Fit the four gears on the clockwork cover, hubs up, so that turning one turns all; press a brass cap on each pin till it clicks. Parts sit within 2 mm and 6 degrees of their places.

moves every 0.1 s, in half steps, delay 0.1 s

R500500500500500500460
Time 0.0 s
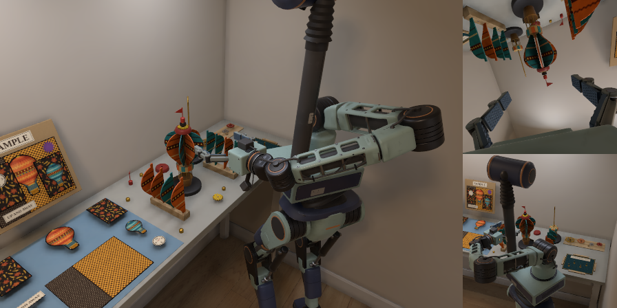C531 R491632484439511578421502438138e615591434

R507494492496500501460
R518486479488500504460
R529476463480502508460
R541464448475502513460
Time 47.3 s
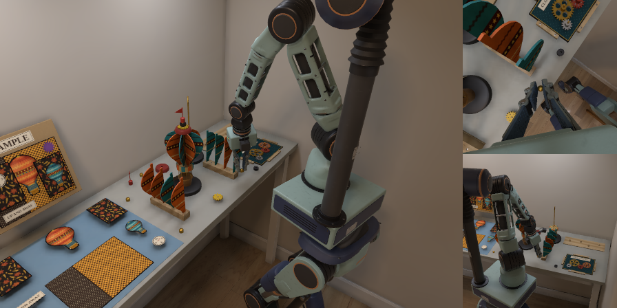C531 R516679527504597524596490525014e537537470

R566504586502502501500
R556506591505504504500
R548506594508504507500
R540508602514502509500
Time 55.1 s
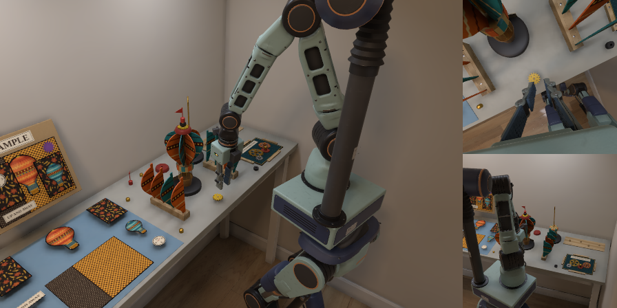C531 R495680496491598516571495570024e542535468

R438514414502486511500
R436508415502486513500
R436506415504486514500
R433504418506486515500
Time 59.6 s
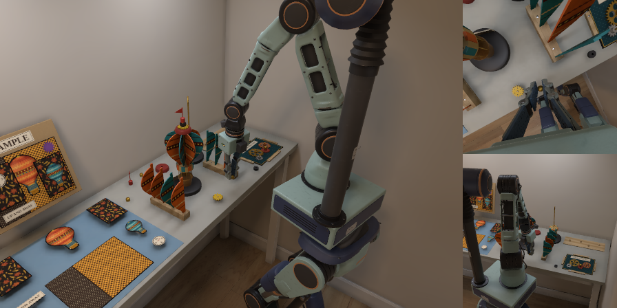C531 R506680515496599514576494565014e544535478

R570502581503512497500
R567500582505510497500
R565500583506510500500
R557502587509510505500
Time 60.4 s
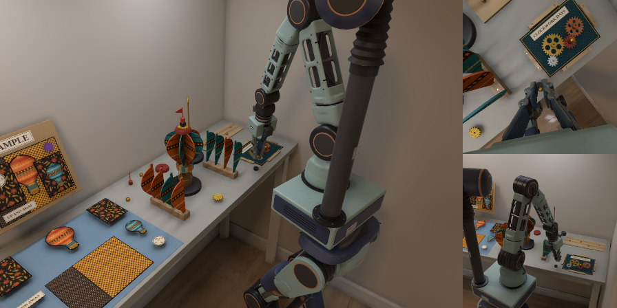C531 R532681554494597524586493551014e553536496

R519516587521516520500
R512524557519516519500
R505526529516512516500
R501520509509506510500
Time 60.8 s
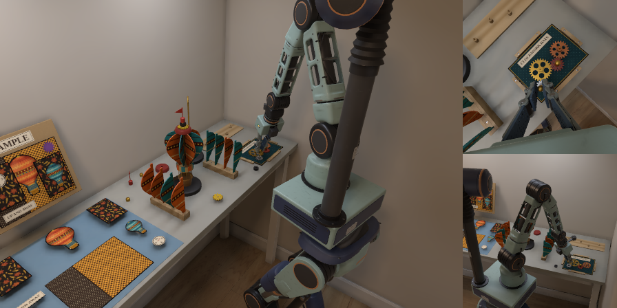C531 R536685570485591538592498540014e559540510

R499514502
R498508499
R498502499500502500500
R500500500
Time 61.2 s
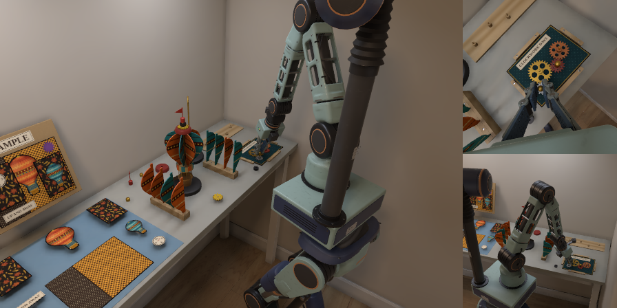C531 R536687571483590541592500538014e560542514

hold
hold
R500502500
R500506500
R500508500
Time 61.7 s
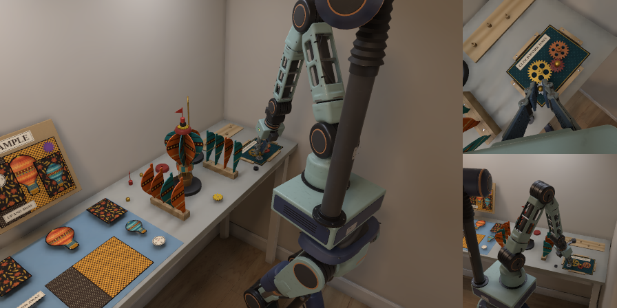C531 R536688571483590541593500537014e559542514

R500508500
R500508500
R500508500
hold
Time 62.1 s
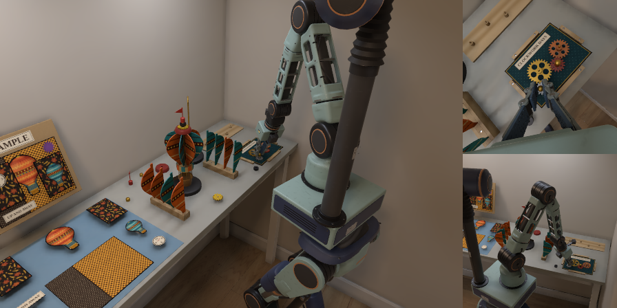C531 R536690571483590541593500537014e559544516

hold
R500502500500500500510
R500502500500500500507
R500500500
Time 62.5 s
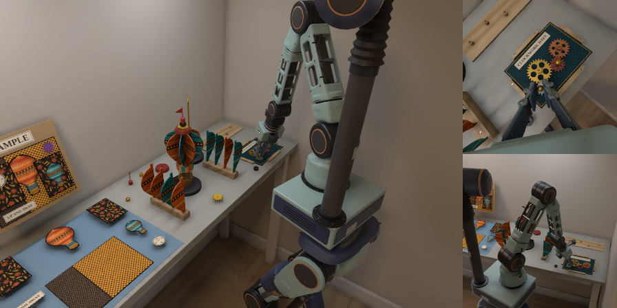C531 R536690571483590541593500537021e558544517

hold
R500498500
R499486502
R498474506
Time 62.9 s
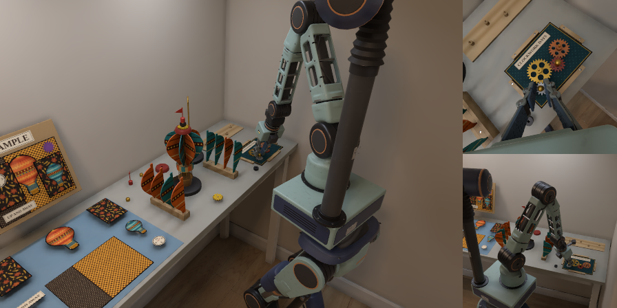C531 R536690571483590541593500537021e559544516

R499480504
R499494502
hold
R500500500500500500479
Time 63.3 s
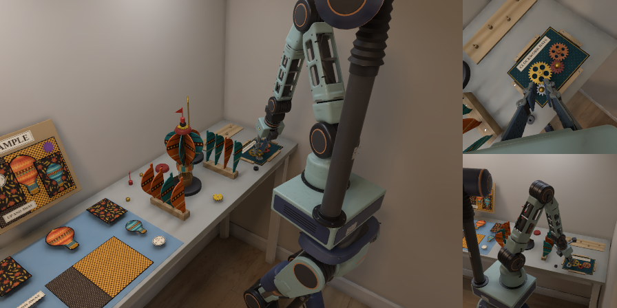C531 R536686572483590541593500537021e560542513

R500500500
hold
hold
hold
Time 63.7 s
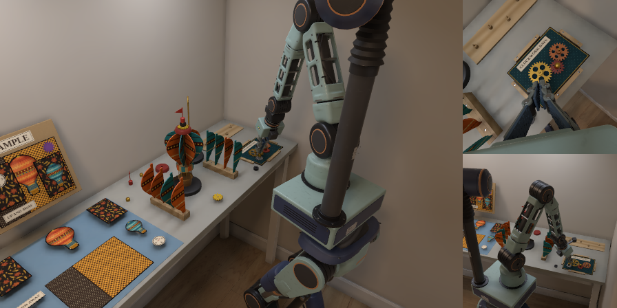C531 R536686571483590541593500537000e560542513

hold
R500502500
R500506500
R500512500
R501514498
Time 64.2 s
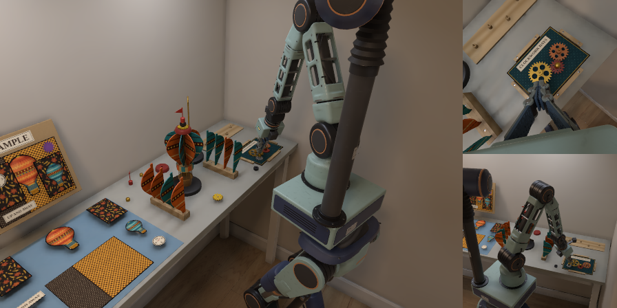C531 R536687571483590541593500537000e559542514

R501516496
R501522496
R502528494
hold
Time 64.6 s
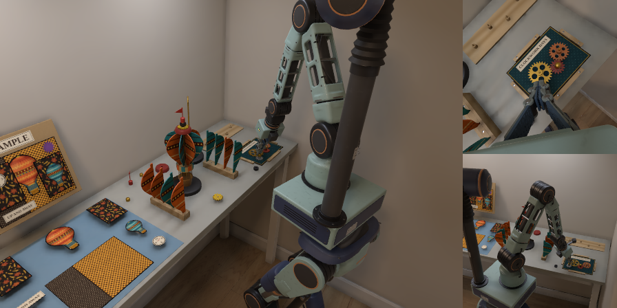C531 R536688572483589542593500537000e559543515

hold
R501514496
R501500496496500499518
R499480496496500501500
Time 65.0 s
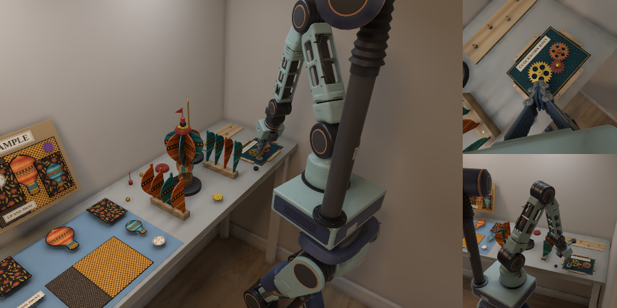C531 R536688571483589542593500537000e559543515

R494456498496502501500
R480430502492504499500
R461418504489504501500
R444416502489504501500
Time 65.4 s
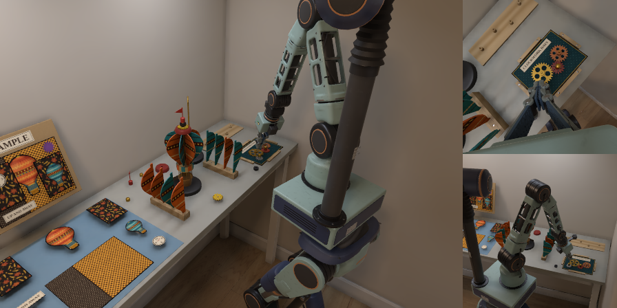C531 R534679571484591539593502536000e562538506

R432418500489504501500
R421424497491504501500
R417430495492506499500
R414440492492506497500
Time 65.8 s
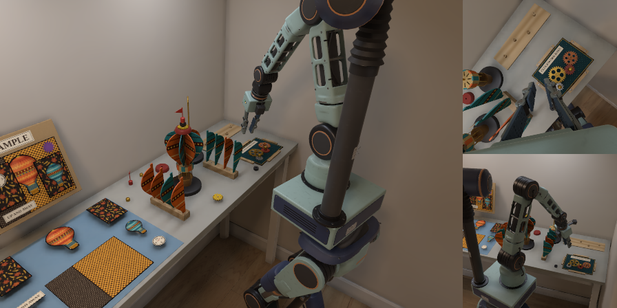C531 R520660571484593532594505533024e560533494

R409444488492506497500
R406450483494504498500
R406456479494504498500
R403462474495506496500
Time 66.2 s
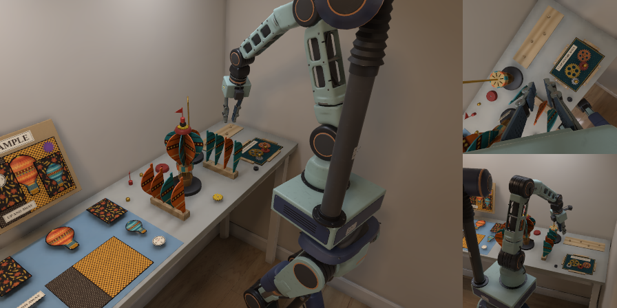C531 R500648568487595527596505528024e554534491

R400466471497506497500
R400474466497506495500
R401480462497506495500
R402488459499506497500
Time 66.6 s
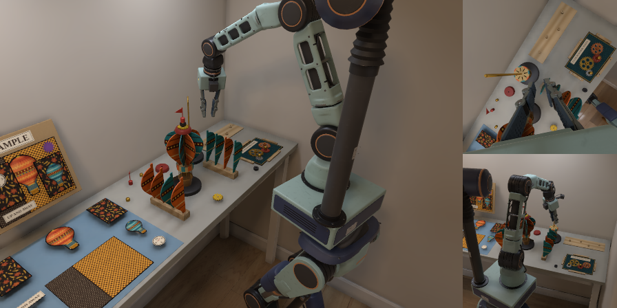C531 R478640562492597525597502523024e544537491

R403492455501508498500
R405502451501508496500
R407512450501506496500
R409520444503506499500
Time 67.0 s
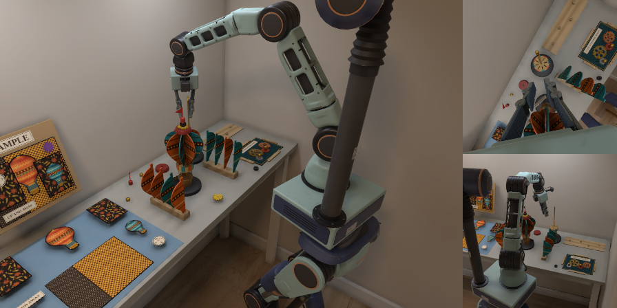C531 R457638552496597525598499518024e530544491

R413528439506508500500
R422536436508508501500
R429542434508506501500
R434546431508506501500
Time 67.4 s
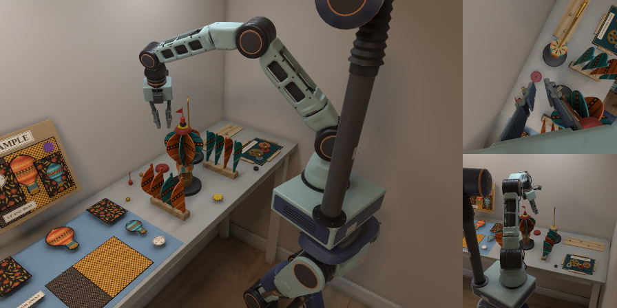C531 R438644539499596528599497512024e516554486

R438552426508506501500
R445556425510506501500
R452558423512506502500
R457558422511506504500
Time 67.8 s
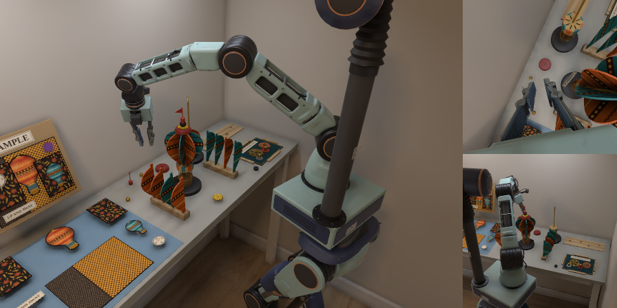C531 R424655523501594534600496507024e505565477

R461562421511506504500
R467566423511506504500
R471572425513506504500
R476576435515508505500
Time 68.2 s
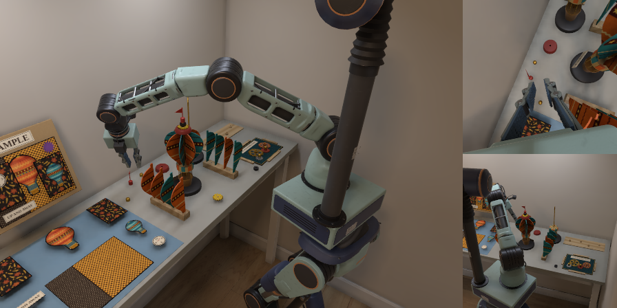C531 R415669506501591542600498501024e497578465

R481576449513508504500
R491564472511506504500
R496550486508502503500
R499526496504500501500
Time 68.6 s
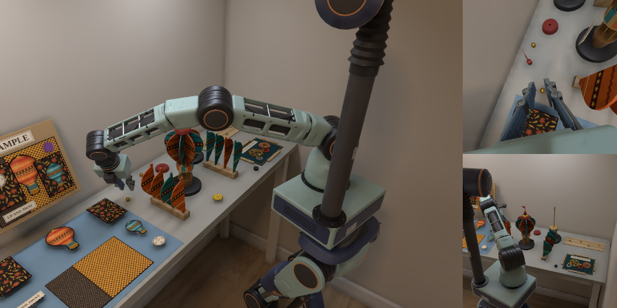C531 R411685495502586551600501495024e492593456

R500508500
hold
hold
R500512500
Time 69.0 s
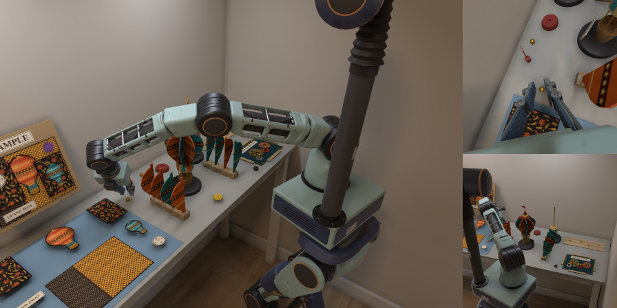C531 R411688494501585553600501495024e491596454

R499526502
R499530502
R500524500
R500512500
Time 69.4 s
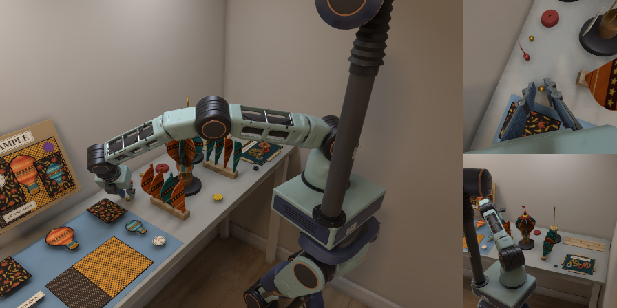C531 R411692494502585553600501495024e490599455

hold
hold
R500500500500502500476
hold
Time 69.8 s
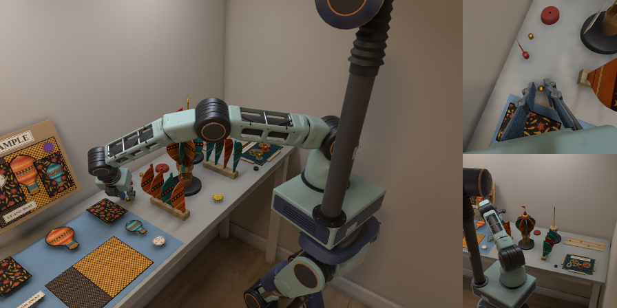C531 R411694494501585553600501495024e490600455

hold
hold
R500500500
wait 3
R501478503496500499500
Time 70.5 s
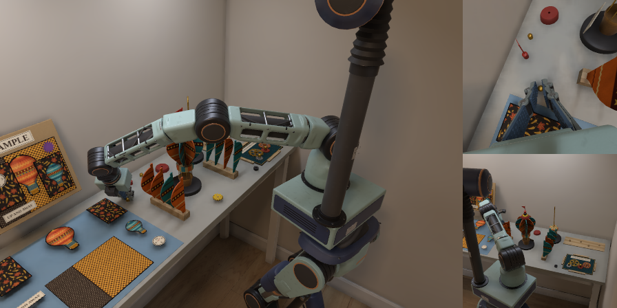C531 R411694494502585553600501495014e490600455

R503454509492500499500
R508434526487500500500
R514424545484500497500
R520422560484502497500
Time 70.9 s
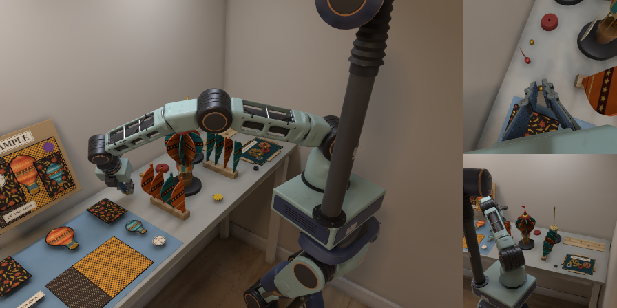C531 R411685497502587549600501495014e492592458

R526430572484502499500
R531438576485500499500
R535440579488500498500
R541442579488502498500
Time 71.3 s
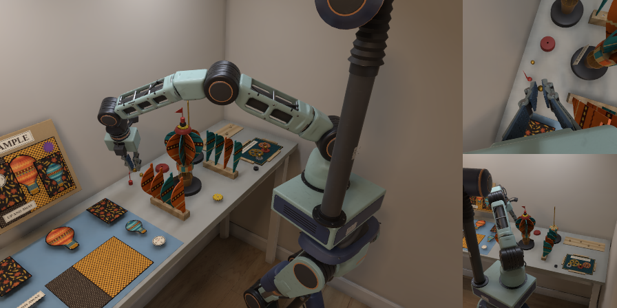C531 R417670512503592538600499495014e497577470

R546446577488500498500
R551448574487500500500
R554448573489500501500e545452553
R559450568491500501500
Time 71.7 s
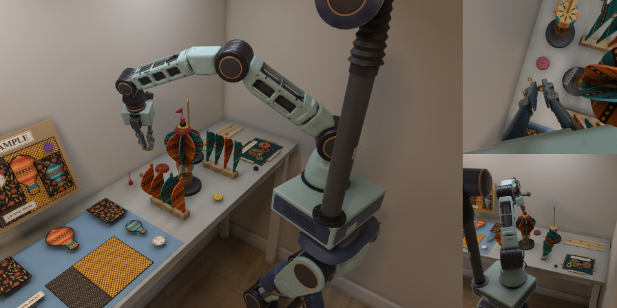C531 R427657529503596529600498495014e505566482

R567452565491500501500
R572456562491500501500
R575460559491500501500
R580468558493498502500
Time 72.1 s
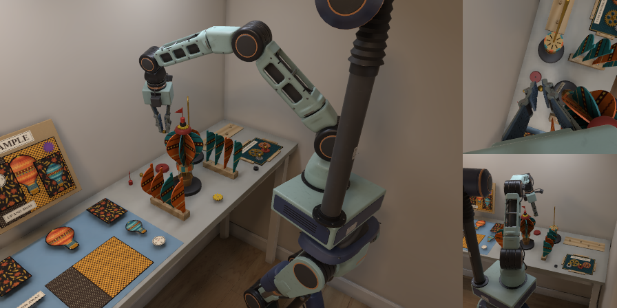C531 R442647544501597523600500495014e517555490

R586474557
R587484555499498502500
R587492555502496501500
R589504555504494499500
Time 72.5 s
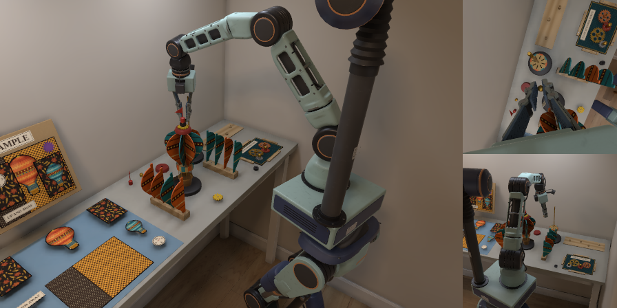C531 R460641556499598520600502497014e530546494

R590516553506494500500
R588524551506494500500
R586530550509494499500
R586536550511494499500
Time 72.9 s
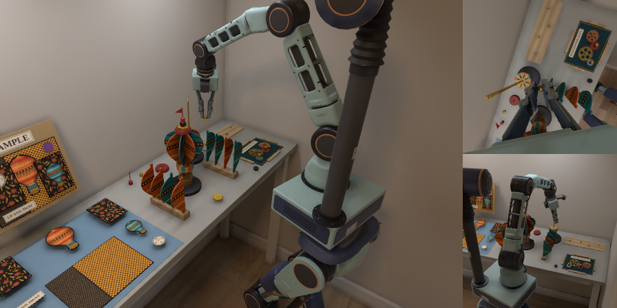C531 R480644568497597523600502501014e540541496

R585540548511494499500
R586544546511492499500
R584544545513492500500
R585546543513492500500
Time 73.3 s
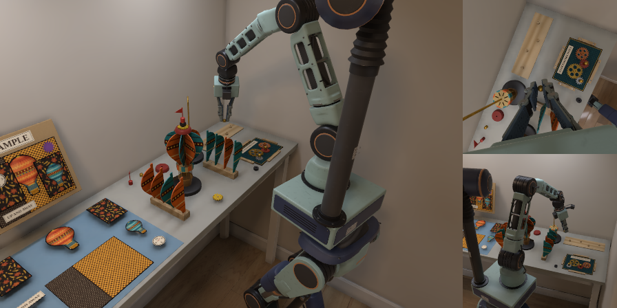C531 R499653578496595531600502507014e546539498

R583544541511494499500
R585548541511494499500
R584546539510492501500
R587550538512492502500
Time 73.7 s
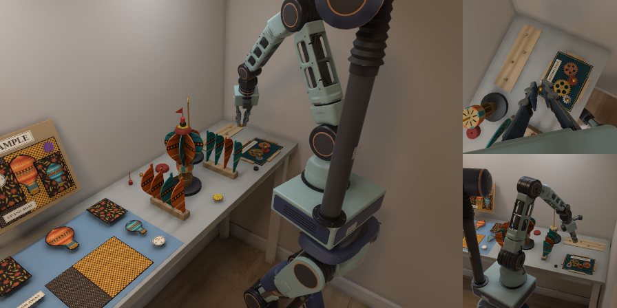C531 R518663588494592539599501512014e550539503

R583552536512492502500
R578558532512492502500
R572560531512492502500
R552556522512492502500
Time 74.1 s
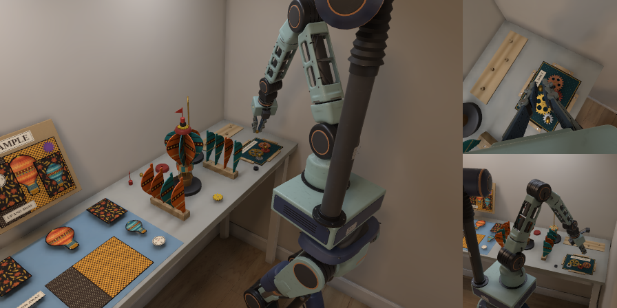C531 R536675595490588546598501519014e556543513

R530550510510492501500
R516536503
R506522502502498501500
hold
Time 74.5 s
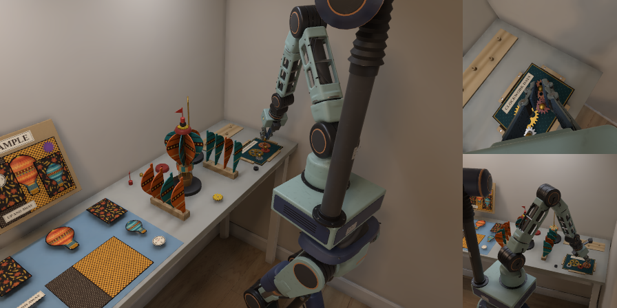C531 R545686599487585552597500524014e558549523

R500502500
R500500500
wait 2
R500502500
R500506500
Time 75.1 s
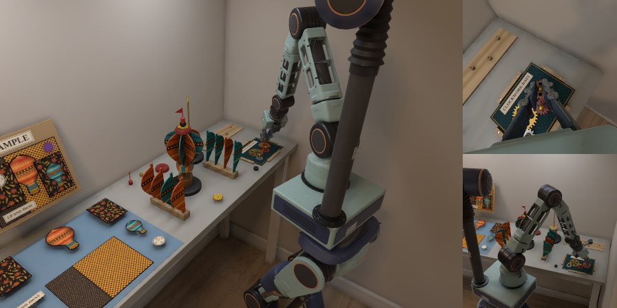C531 R545687599487585552597500525014e559549524

R500508500
R500508500
R500508500
R500508500
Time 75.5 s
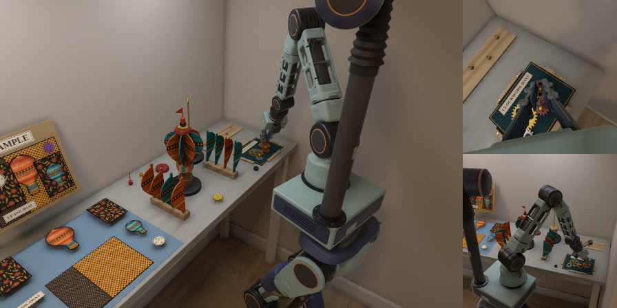C531 R545689599487585552597500525014e558550525

hold
hold
R500502500500500500510
R500502500500500500507
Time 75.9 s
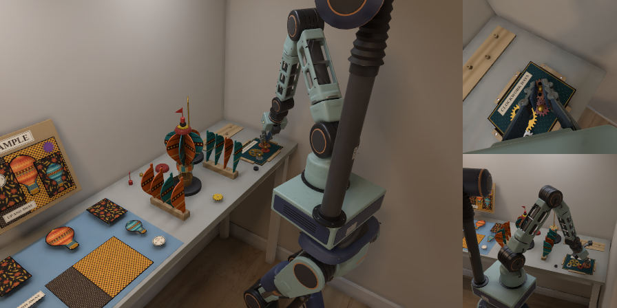C531 R545689599487585552597500525014e558551526

hold
hold
R500496500
R499486504
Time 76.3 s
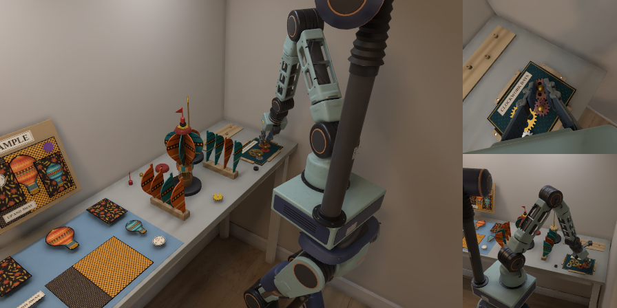C531 R545690599487585552597500524021e557551526

R498476506
R499482504
R499494502
hold
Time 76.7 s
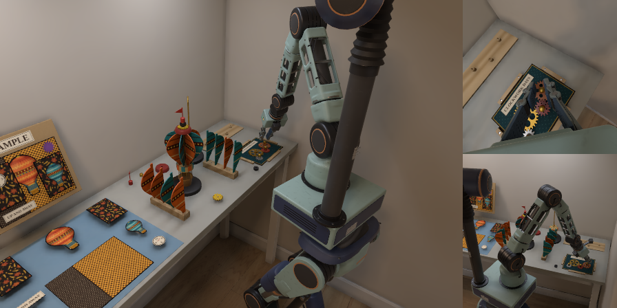C531 R545686599487585552597500525021e559549524

R500500500500500500479
hold
hold
hold
